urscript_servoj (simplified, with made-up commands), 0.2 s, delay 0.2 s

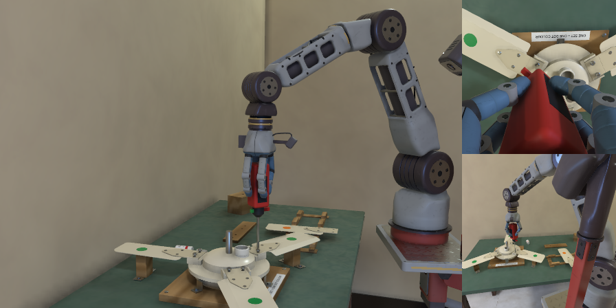R joints -30 20 99 1 60 -48, 761 275 1030, 2 2 -100, 21 98 2, 17, tips 19 -15 144, 18 18 145, -18 18 145, -18 -18 145. Torso joints 365. Base. Camera 702 1385 1264, 11 -99 -13, -99 -11 0
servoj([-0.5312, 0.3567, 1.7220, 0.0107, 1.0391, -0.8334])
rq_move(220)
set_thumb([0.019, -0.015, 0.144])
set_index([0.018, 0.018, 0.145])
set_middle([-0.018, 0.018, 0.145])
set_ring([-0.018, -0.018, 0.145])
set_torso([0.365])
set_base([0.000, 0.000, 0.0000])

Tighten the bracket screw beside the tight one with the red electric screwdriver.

servoj([-0.5312, 0.3631, 1.7350, 0.0092, 1.0236, -0.8326])
rq_move(250)
set_thumb([0.018, 0.021, 0.119])
set_index([0.018, -0.034, 0.103])
set_middle([-0.018, -0.034, 0.103])
set_ring([-0.016, 0.034, 0.103])
set_base([0.000, 0.000, -0.0002])
